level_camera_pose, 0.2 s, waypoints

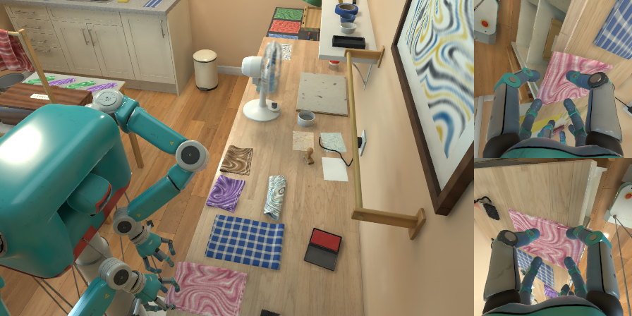R -216 1021 456, 53 84 6, -50 25 83, 55, tips 0 -34 123, 34 0 123, 0 34 123, -34 0 123. L -247 1039 590, 49 86 -16, 56 -17 81, 55, tips 0 34 123, 34 0 123, 0 -34 123, -34 0 123. Base. Camera 2011, 0 69 73, 100 1 0
R446755364553584506450525583055t500500500i500500500m500500500r500500500 L438760398549586484556483581055t500500500i500500500m500500500r500500500 B500500500

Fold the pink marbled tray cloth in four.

R441757366557582503452530583055 L438761400554583483563474573055
